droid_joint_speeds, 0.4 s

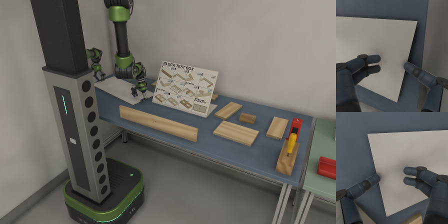R joints -25 -5 82 -16 -90 -51, 381 -71 14, 6 33 -94, 20 92 33, 45, tips 0 -32 130, 12 30 131, -12 30 131. L joints 22 11 64 -19 -64 -117, 481 376 18, -6 -32 -94, 20 92 -33, 45, tips 0 32 130, 12 -30 131, -12 -30 131. Torso joints 757. Base. Camera -997 -1123 905, 75 44 -50, 50 -86 -1

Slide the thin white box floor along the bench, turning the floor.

[0.16, 0.21, -0.24, -0.09, 0.17, -0.45, 0.76, 0.000, 0.000, 0.002, 0.000, 0.000, 0.000, 0.000, 0.000, 0.000, 0.05, -0.16, 0.20, -0.03, -0.14, 0.27, 0.77, 0.000, 0.000, 0.000, 0.000, 0.000, 0.000, 0.000, 0.000, 0.000, 0.000, 0.000, 0.000, 0.000]
